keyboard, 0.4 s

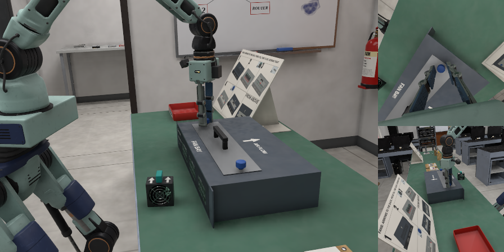R 40 307 998, 0 100 -1, 46 1 89, 34. Camera 332, -1 32 95, 100 4 0

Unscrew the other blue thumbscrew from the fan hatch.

> e47
